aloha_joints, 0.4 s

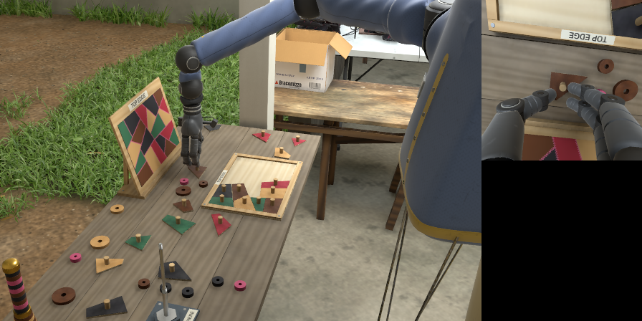R joints 87 53 -110 83 -67 0 33, 797 -513 50, 0 -1 -100, 6 100 -1, 19, tips 0 -21 176, 15 20 178, -15 20 178. Torso joints 834. Base. Camera 358 1130 966, 15 -87 -48, -99 -17 0
[1.517, 0.929, -1.925, 1.441, -1.178, 0.002, 0.578, 0.12, 0.000, -0.021, 0.176, 0.015, 0.020, 0.178, -0.015, 0.020, 0.178, 0.834, 0.000, 0.000, 0.000]

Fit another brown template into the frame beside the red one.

[1.491, 0.926, -1.922, 1.433, -1.157, -0.008, 0.590, 0.07, 0.000, -0.017, 0.176, 0.015, 0.017, 0.178, -0.015, 0.015, 0.178, 0.834, 0.000, 0.000, 0.000]
